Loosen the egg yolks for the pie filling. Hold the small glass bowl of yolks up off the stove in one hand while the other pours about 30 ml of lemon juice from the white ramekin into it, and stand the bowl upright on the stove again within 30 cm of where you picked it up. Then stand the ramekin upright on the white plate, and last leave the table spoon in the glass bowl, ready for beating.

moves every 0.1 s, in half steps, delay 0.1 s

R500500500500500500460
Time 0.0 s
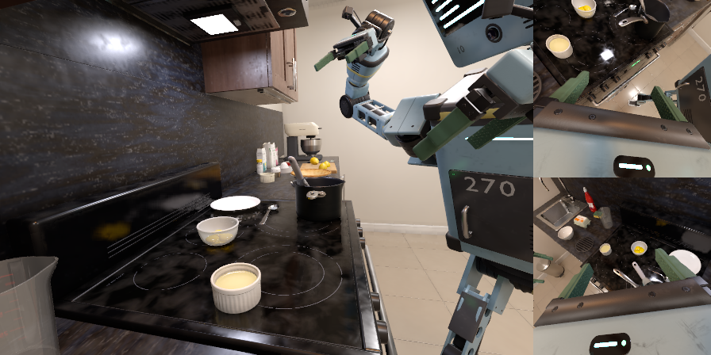C511 R546460438426554460450495586110e590480518 L562509340470567568590497543110e625527270

R494504499500500500460 L494504501500496500500
R486512498500500498460 L483508506498492500500
R468526498499502496460 L464516514498486498500
R448540499499504494466 L445526519496476498500
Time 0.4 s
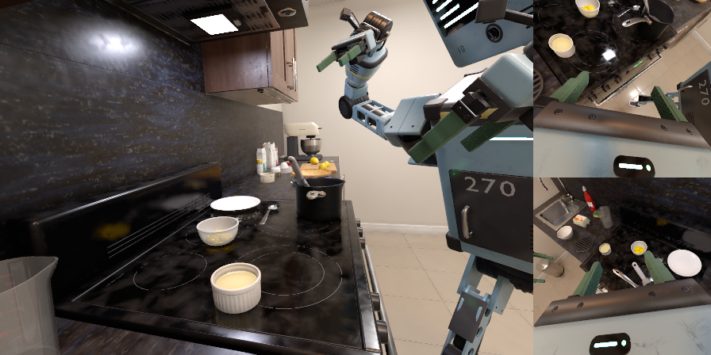C511 R544461438426555460450496586067e589481518 L559511340468567566589497546110e624527271

R432552497499504492500 L433532522496468498500
R426560497499506492500 L426532525496466499500
R422562496499506492500 L424536525496466499500
R420562496499506492500 L422540524496466499500
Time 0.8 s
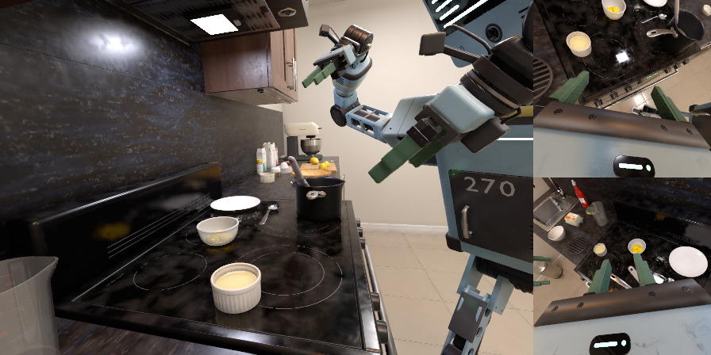C511 R529473437428559462453499588040e581487518 L544518345455570555576497565110e619526275

R420562498499506492500 L418546524498466502500
R422562496497506490500 L414550523498466502500
R422564496497506490500 L417554522499468504500
R424564498499506492500 L417556520501472506500
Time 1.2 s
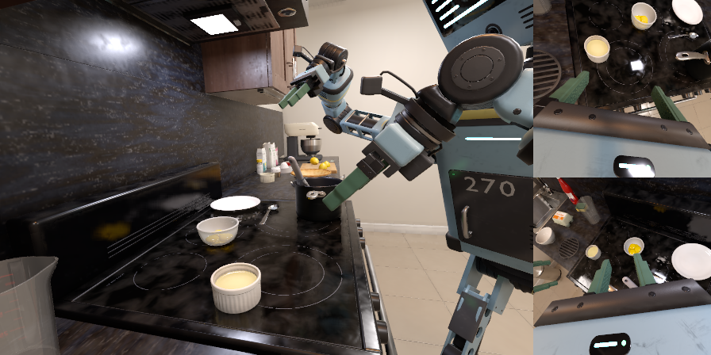C511 R511487436432564464457504590040e573494516 L526528350442571541557498582110e611527283

R426566497499504492500 L419562518503474508500
R428568497497504492500 L421564516503478510500
R430572499497504494500 L424568514504482513500
R433574502497504494500 L426568513506484515500
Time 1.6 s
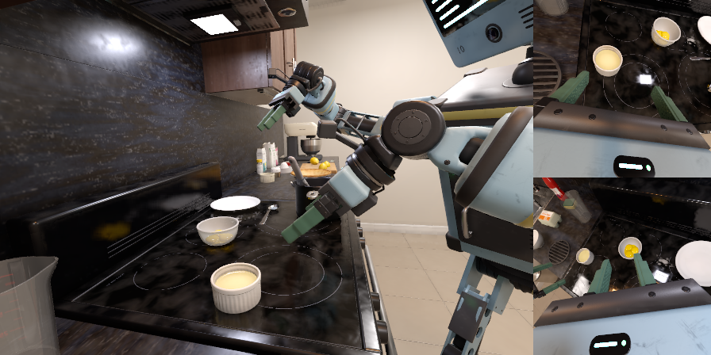C511 R495502436435568466460508591040e570495514 L509541354432566531542500591110e606532293

R437578502497504492500 L432568509506488515500
R441580503495504493500 L439562506506492515500
R445582503495504493500 L453550504504494513500
R449584504495502493500 L469534504503496508500
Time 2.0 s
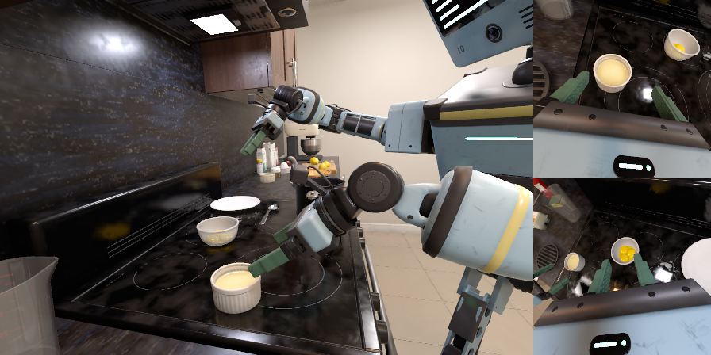C511 R482520436438571466464513592040e567495512 L495555356423557528535500594110e603540303

R453584504495502493500 L484516500501498506500
R455588506495502493500
R459584507495502495500 L500502498
R463576505495502495500
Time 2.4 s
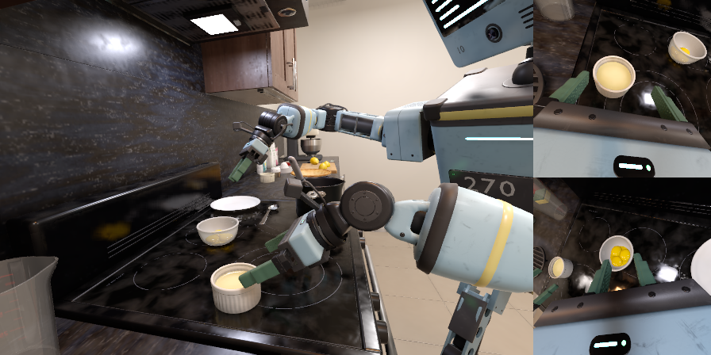C511 R472539438442573465466518592040e562493509 L492558356421554528533500594110e603542306

R471558502494500497500 L500500500
R482538502496500499500
R490518501498500500500
R496506499
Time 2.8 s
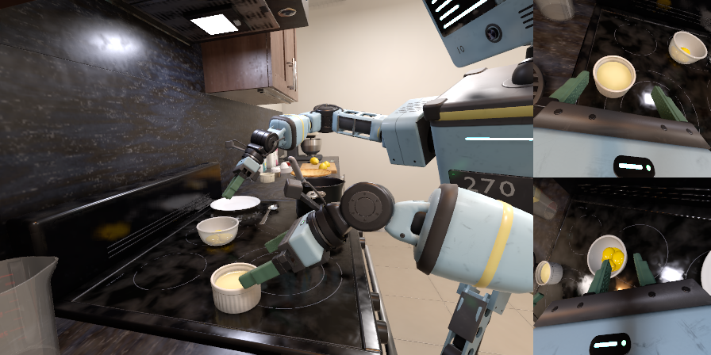C511 R466551439443573462467521592040e557493505 L492558356421554528533500594110e603542306

hold
hold
R498504498 L496504501
R493512495 L490508501502498500500
R485522490 L480516499502496502500
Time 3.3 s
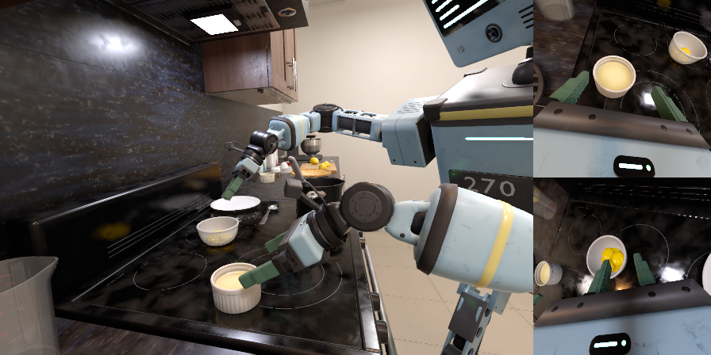C511 R466552438443573462467522592040e557493504 L491558356421554528533500594110e603542306

R480532485 L472522500501496506500
R476540481 L466530502501496506500
R475542479 L462532499503494506500
R478538481 L464530501503494506500
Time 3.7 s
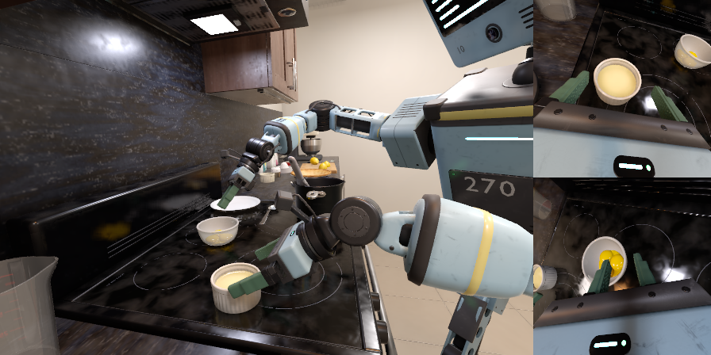C511 R462558435443573463467522592040e552490498 L485563356418551526531500595110e601543311

R482534486 L467524502501496504500
R485530490 L473518505499498504500
R487528492 L475516505
R489522493 L479512503
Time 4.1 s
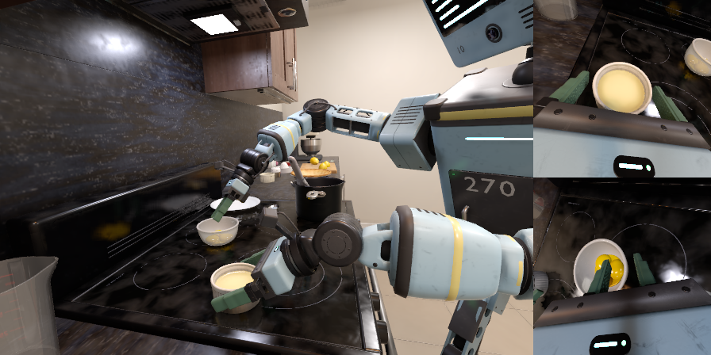C511 R458566432443573463467522592040e546491491 L478569357416548525528500596110e599542320

R493516495 L486506502500498500500
hold
hold
R500500500
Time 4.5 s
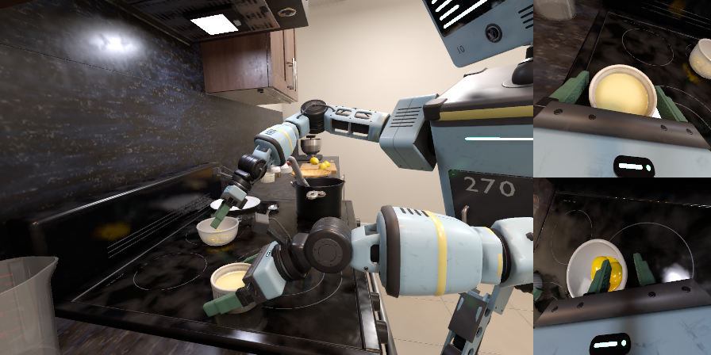C511 R456570431443573462467522592040e544492488 L475570358416548524528500596110e597539326

R500502500500500500460 L500502500500500500460
L500502500500500500460
L500500500500500500460
L500500498500500500460
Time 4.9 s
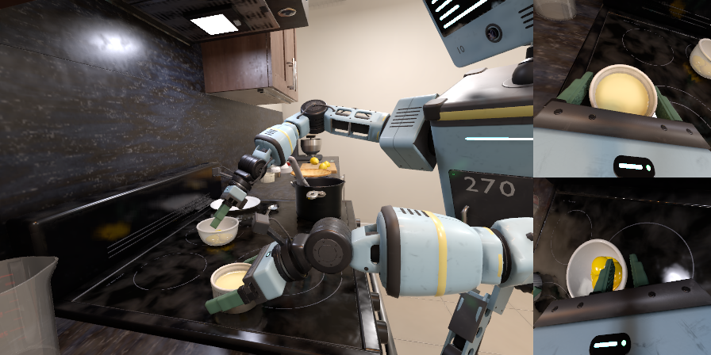C511 R456570431443573462467522592021e544492488 L475571358416548524527500596090e597539326

L500500498500500500490
L500500498500500500490
R500498500 L500498500500500500490
R500490500 L500494500
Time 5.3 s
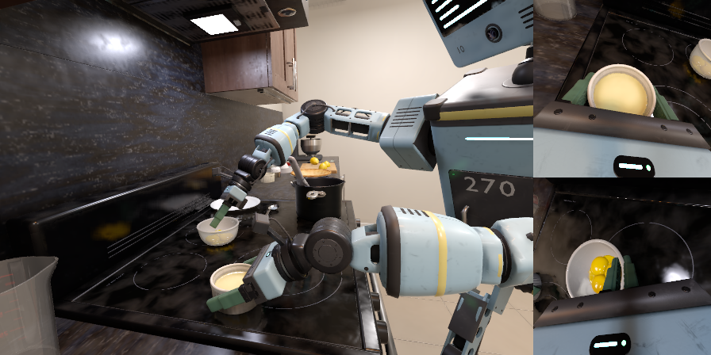C511 R456570431443573463467521592007e544492488 L475571357416548524528500596089e597539326

R500480500 L500486500
R501466496500498500500 L500470500
R503450492498496500500 L502458500
R507440479498488500500 L508448499500504500500
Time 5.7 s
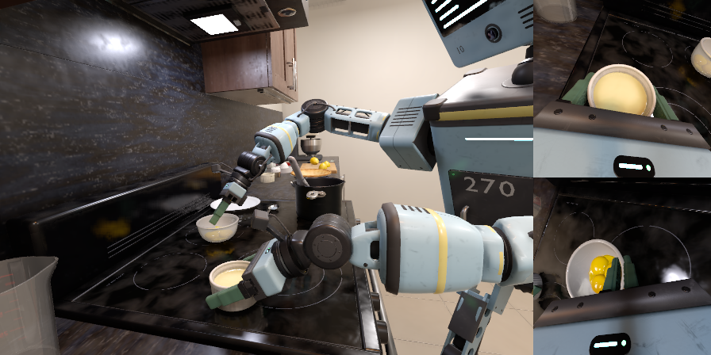C511 R456566431443573463467521592007e545491489 L475568357416548524527500596089e597538325

R512438467500480500500 L515442496500506500500
R514440457500474500500 L524438489500510500500
R515446449498472500500 L534438486500514500500
R519452448498470500500 L542438483500518500500
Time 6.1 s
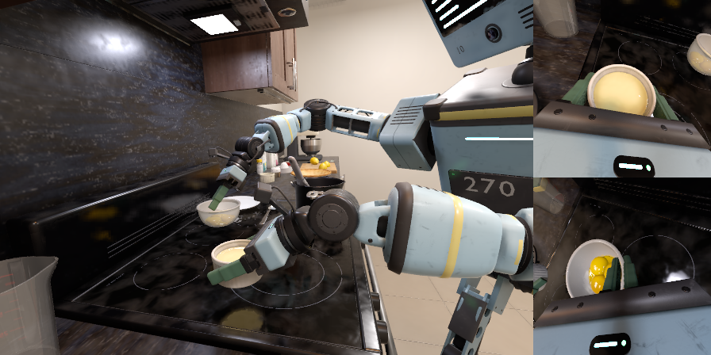C511 R458553424449573455454521586007e546490491 L478556356417548527531500595089e597536317

R527454447500470500500 L547438482502520500500
R535456446500470500500 L551440482502520500500
R546462443500470500500 L553440483500520500500
R559472445498472500500 L554442489500522500500
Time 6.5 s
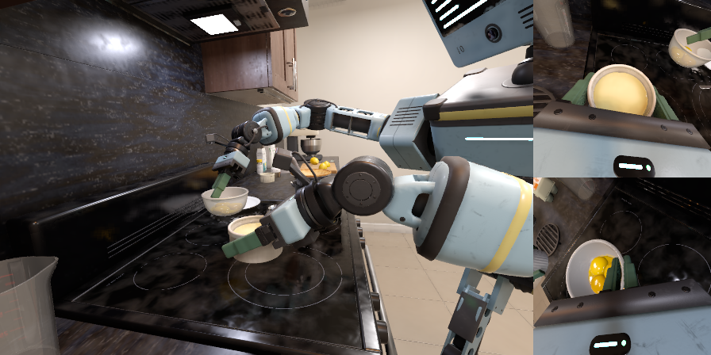C511 R463543413460573445436521574007e545489489 L488543353421548539544500590089e602535303

R571480447498474500500e503502506 L557442499500522500500
R575486451498476498500 L561446510500520500500
R577486451500476498500 L562448518500520500500
R579486450500476500500 L563456528500520500500
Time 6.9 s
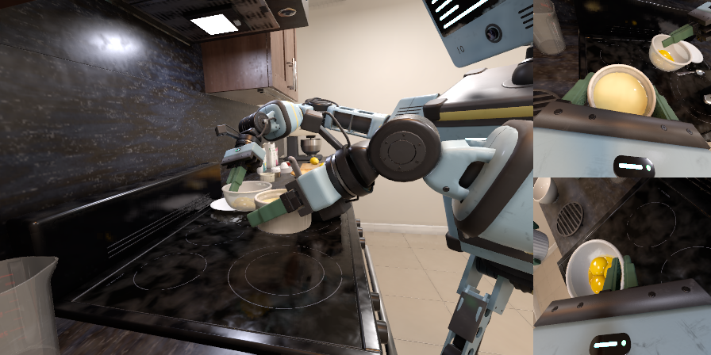C511 R478539401472573438423521560007e546489490 L500531352428548550557500582089e606532293

R579490452500478500500 L562460536500518500500
R577490453498478500500 L561464544502516500500
R572490457498478498500 L558468548502516500500
R561490461500482498500 L554474549500514500500
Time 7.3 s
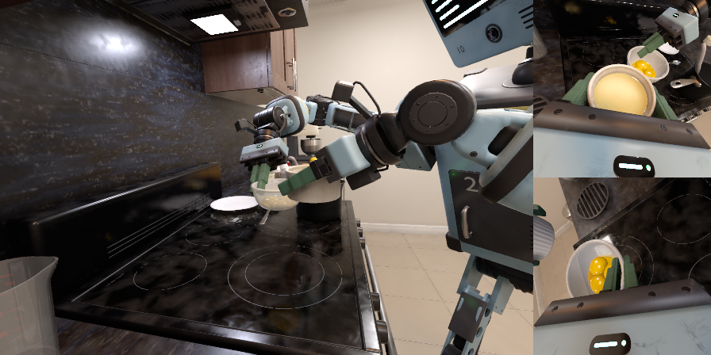C511 R497536389484573433413521544007e547486489 L515521361436548560568500573089e608531289

R550492470500486500500 L544476550500512500500
R535494480498490500500e497502496 L526486550500510500500
R520496488498494498500e496506498 L506496549500508500500
R509498495 L488504543
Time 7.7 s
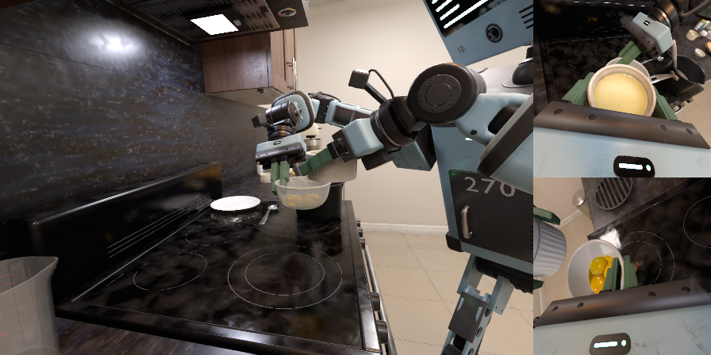C511 R506535383490573432409521536007e547485488 L523518370441548565574500567089e607529290

L482508534
L485506522
L491504511
L495500505
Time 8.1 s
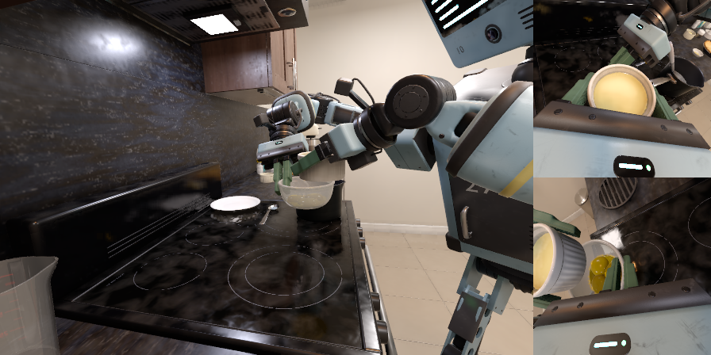C511 R507534383492573432409522535007e546485488 L520519378442548566575500566089e604529296

R500500500
hold
hold
hold
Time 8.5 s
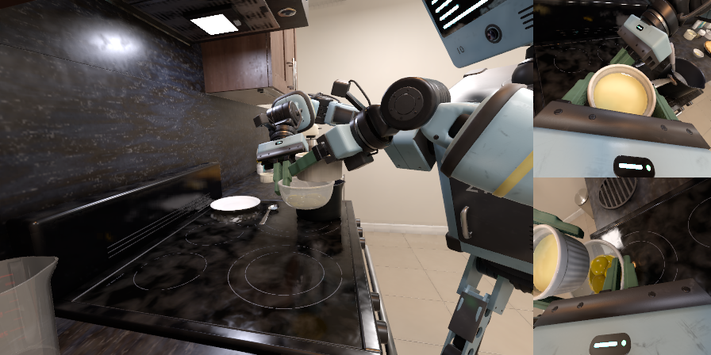C511 R507535383492573432409522535007e546485488 L519520379442548566575500566089e603529296

hold
hold
hold
hold
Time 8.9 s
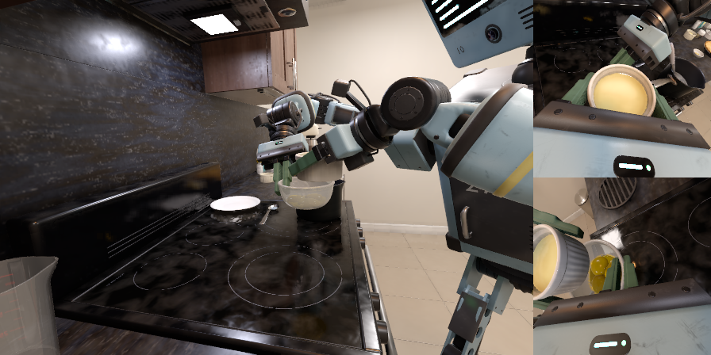C511 R507535383492573432409522535007e546485488 L519520379442548566575500566089e603529296

hold
hold
hold
hold
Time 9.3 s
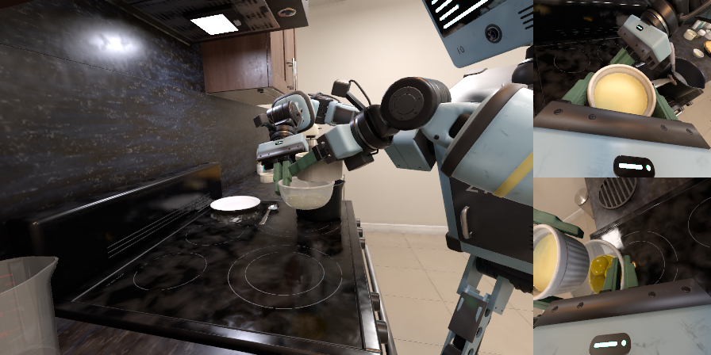C511 R507535383492573432409522535007e546485488 L519520379442548566575500566089e603529296

hold
hold
hold
hold
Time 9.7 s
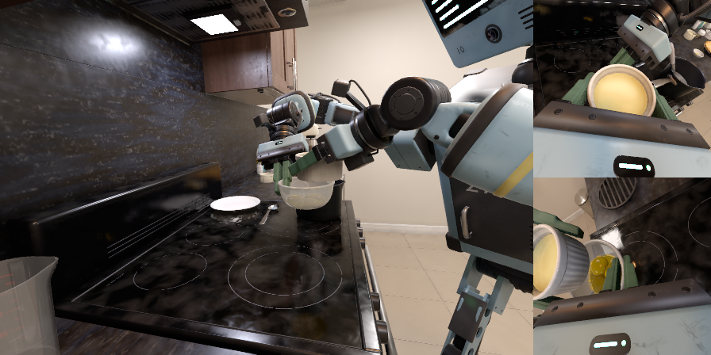C511 R507535383492573432409522535007e546485488 L519520378442548566575500566089e603529296

hold
hold
hold
hold
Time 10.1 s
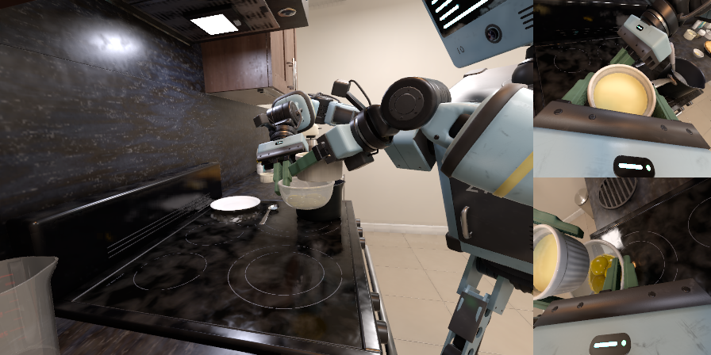C511 R507535383492573432409522535007e546485488 L519520378442548566575500566089e603529296

hold
hold
hold
hold
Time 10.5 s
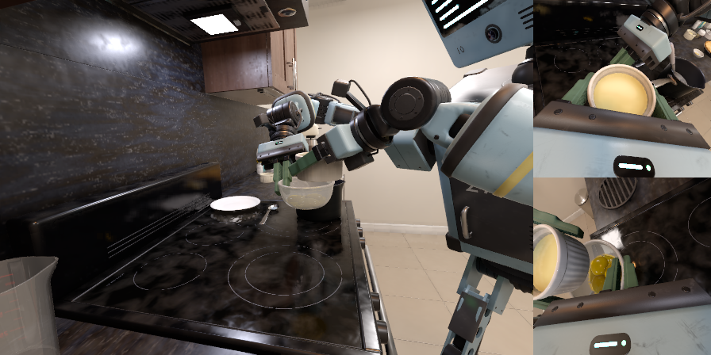C511 R507535383492573432409522535007e546485488 L519520378442548566575500566089e603529296

hold
hold
hold
hold
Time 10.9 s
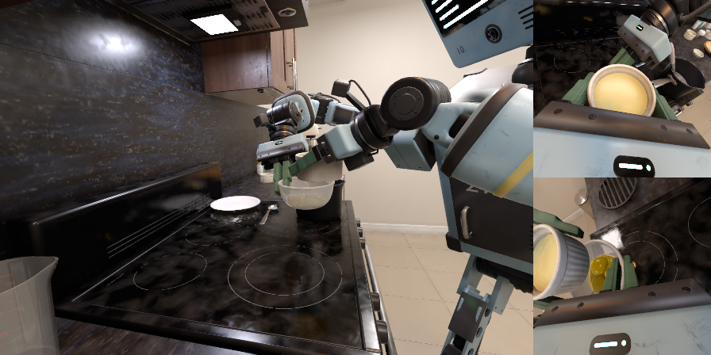C511 R507535383492573432409522535007e546485488 L519520379442548566575500566089e603529296

hold
hold
L502498500498502498500
L502498498495502495500
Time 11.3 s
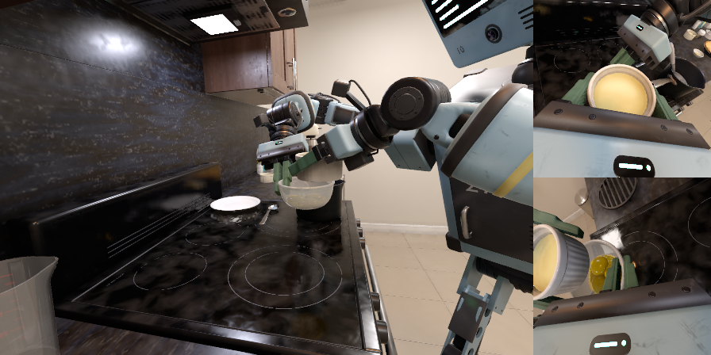C511 R507535383492573432409522535007e546485488 L519520379442548566575500566089e603529296

L500498498489500493500
L500498500487500488500
L502496500486500486500
L502496498485500488500
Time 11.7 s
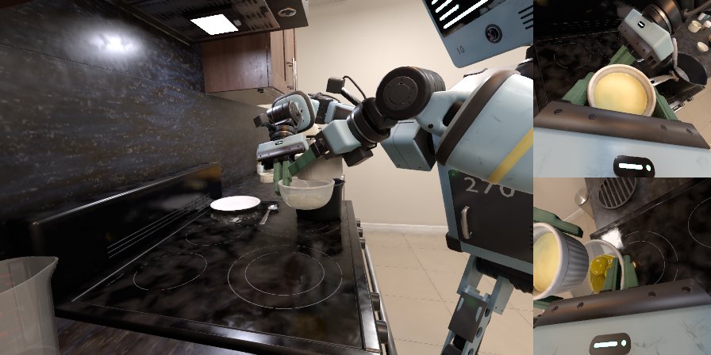C511 R507535383492573432409522535007e546485488 L519519378445555563575500566089e601525298

L502496498485500488500
L500496500485500488500
L500496500487500490500
L500498498489500491500
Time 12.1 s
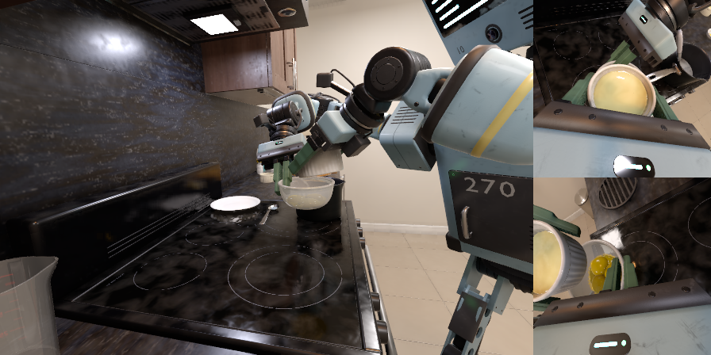C511 R507535382492573432409522535007e546485488 L520519378451567556575500566089e599517301

L502498498491500493500
L502496500493500493500
L500496500493500493500
L500496500493500495500
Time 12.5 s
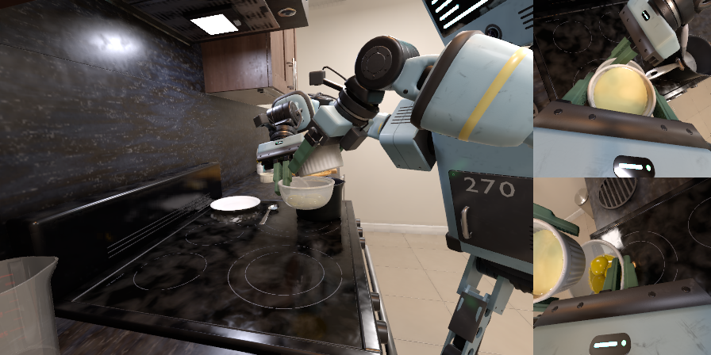C511 R507535382492573432409522535007e546485488 L520519378456574551575500566089e597512304

L500496500493500495500
L502496500493500493500
L500498500493500493500
L500496500493500495500
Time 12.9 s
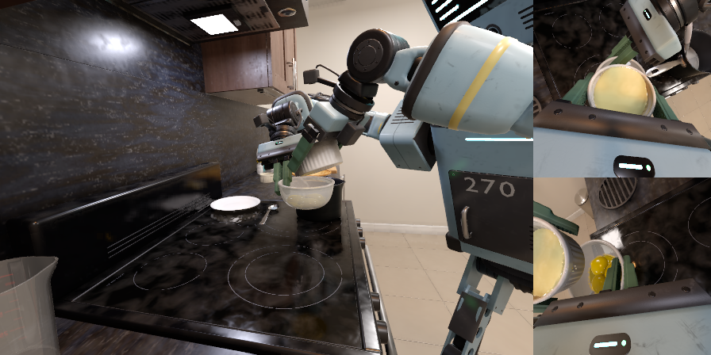C511 R507535383492573432409522535007e546485488 L520518378459578547575500566089e596509308

L500498500493500495500
L502496498493500493500
L502496498493500493500
L500496500493500495500
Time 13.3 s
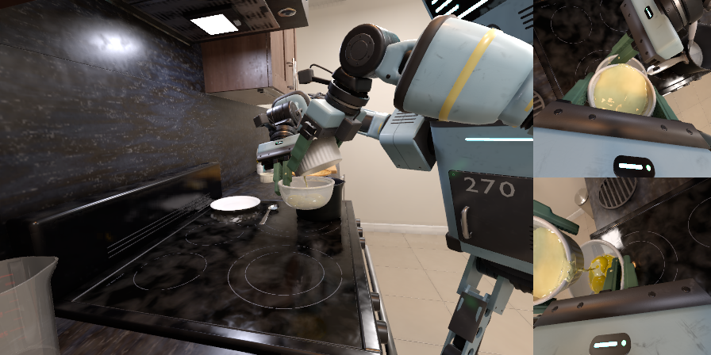C511 R507535383492573432409522535007e546485488 L520518378463583543575500566089e595505311

L500498500493500495500
hold
hold
hold
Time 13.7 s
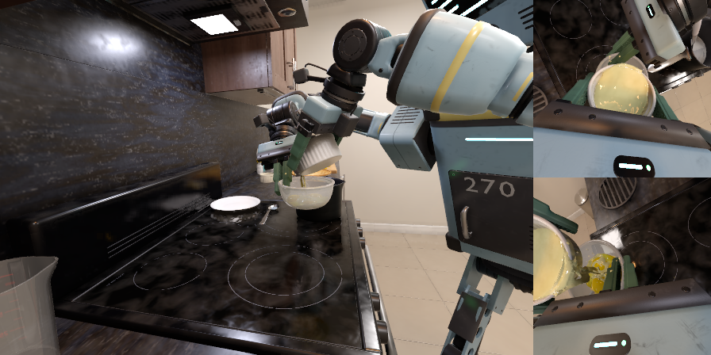C511 R507535383492573432409522535007e546485488 L520518378466586539575500566089e595503314

hold
hold
hold
hold
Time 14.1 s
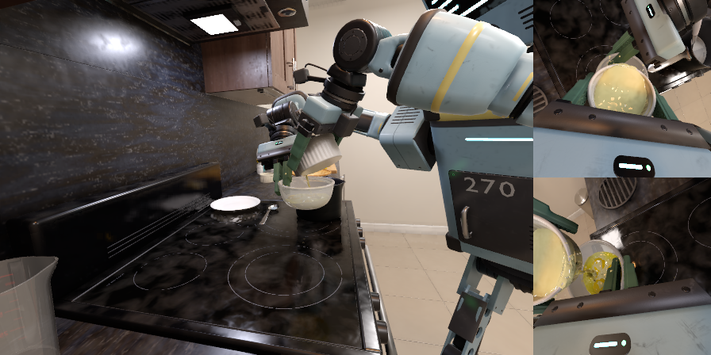C511 R507535383492573432409522535007e546485488 L520518378466586539575500566089e595503314

hold
hold
hold
hold
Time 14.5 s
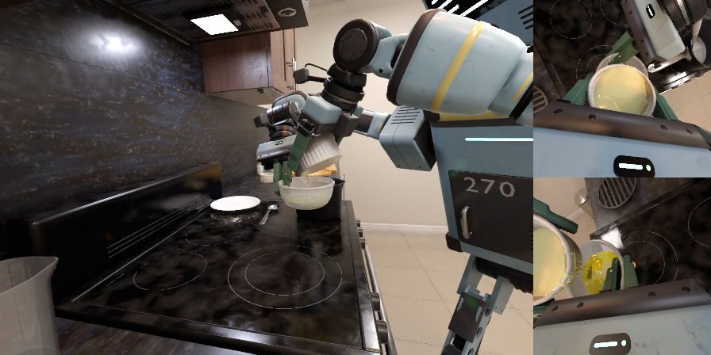C511 R507535383492573432409522535007e546485488 L520518378466586539575500566089e595503314

hold
hold
L500498500502500502500
L500498500503500504500
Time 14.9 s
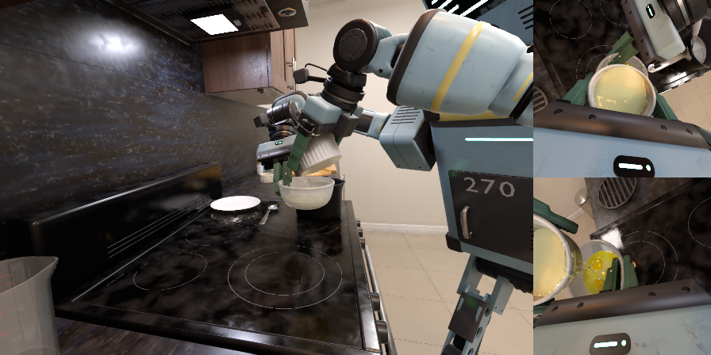C511 R507535383492573432409522535007e546485488 L520518378466586539575500566089e595503314

L502500500509500507500
L502502500515500512500
L502502498516500514500
L502502498516500514500
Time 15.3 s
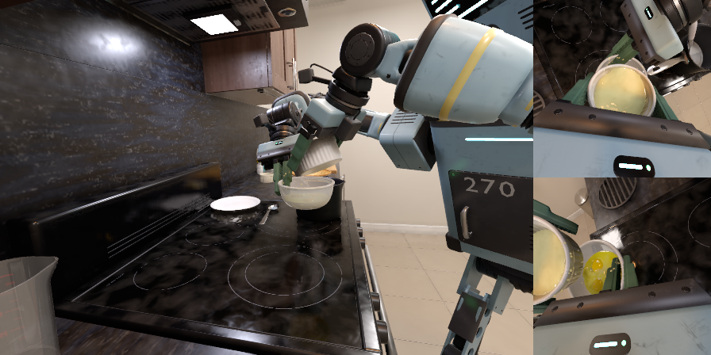C511 R507535383492573432409522535007e546485488 L520518378461581544575500566089e596507309

L502502500516500514500
L502502502518500514500
L500500500517500512500
L500500500517500512500
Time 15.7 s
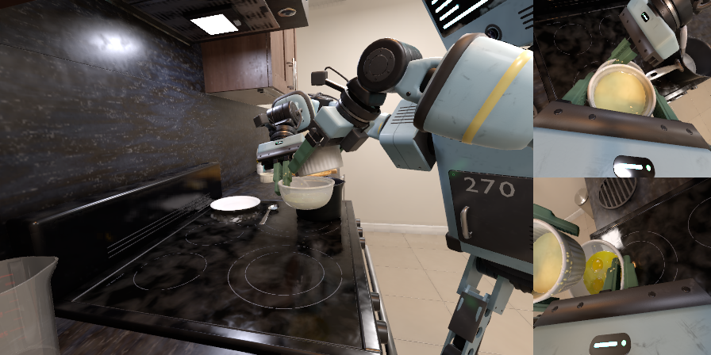C511 R507535383492573432409522535007e546485488 L520519378453570554575500566089e598515302

L500500502516500514500
L500502500516500514500
L502500500514500514500
L502500500513500512500
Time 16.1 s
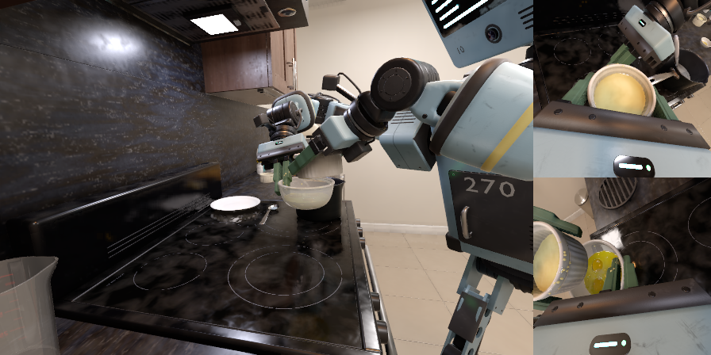C511 R507535383492573432409522535007e546485488 L519519378446557562575500566089e601523298

L500500502511500509500
L500500502507500505500
L500498500504500502500
hold
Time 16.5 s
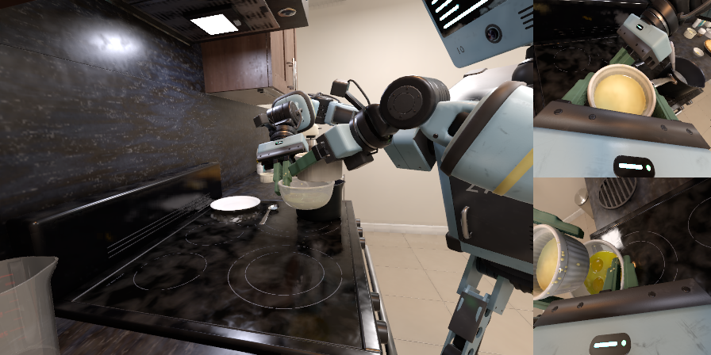C511 R507535383492573432409522535007e546485488 L519520379442548566575500566089e603528296

hold
hold
hold
hold
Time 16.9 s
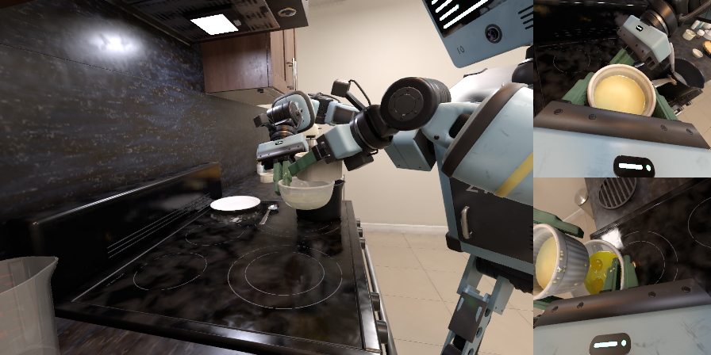C511 R507535383492573432409522535007e546485488 L519520378442548566575500566089e603529296

hold
hold
hold
hold
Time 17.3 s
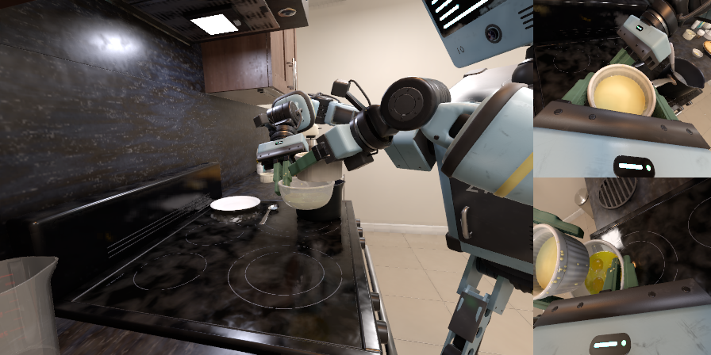C511 R507535383492573432409522535007e546485488 L519520378442548566575500566089e603529296

hold
hold
hold
hold
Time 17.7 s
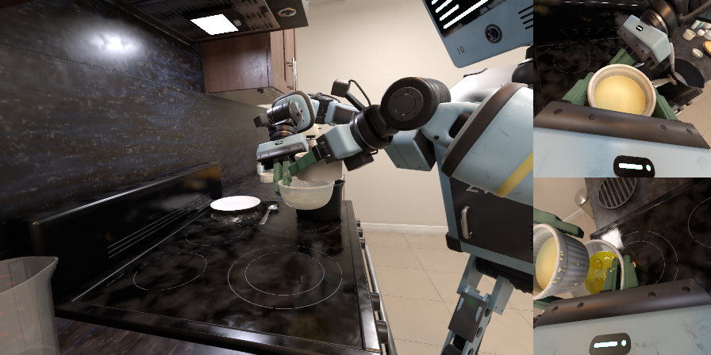C511 R507535383492573432409522535007e546485488 L519520378442548566575500566089e603529296

hold
hold
hold
hold
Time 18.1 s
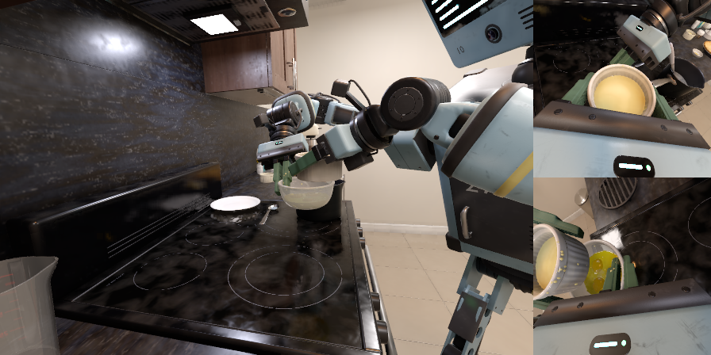C511 R507535383492573432409522535007e546485488 L519520379442548566575500566089e603529296

hold
hold
hold
hold
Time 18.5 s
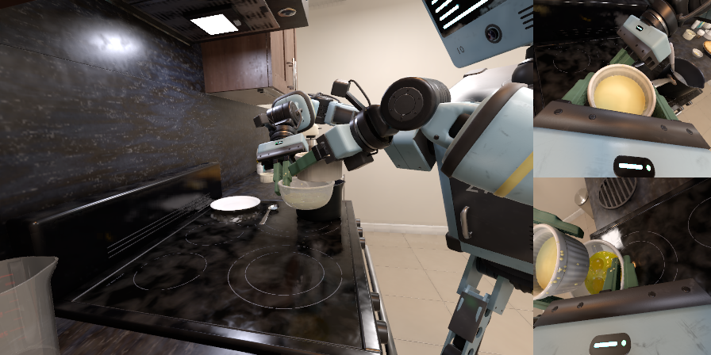C511 R507535383492573432409522535007e546485488 L519520379442548566575500566089e603529296

hold
hold
hold
hold
